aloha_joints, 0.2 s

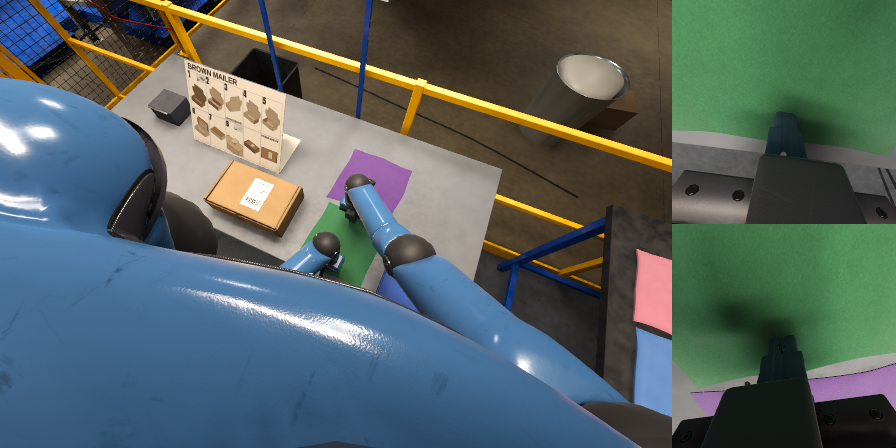R joints -41 39 28 0 -66 -137, 478 135 13, 0 0 -100, 4 100 0, 3. L joints -21 -22 106 0 -83 19, 275 140 14, 0 0 -100, -4 -100 0, 0. Torso joints 774. Base. Camera 82 24 896, 36 17 -92, 42 -91 0
[-0.368, -0.387, 1.847, 0.002, -1.457, 0.333, 0.00, -0.722, 0.673, 0.483, -0.001, -1.156, -2.384, 0.04, 0.774, 0.000, 0.000, 0.000]

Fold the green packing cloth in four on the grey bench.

[-0.365, -0.386, 1.840, 0.003, -1.453, 0.329, 0.01, -0.720, 0.687, 0.444, 0.001, -1.135, -2.386, 0.00, 0.774, 0.000, 0.000, 0.000]
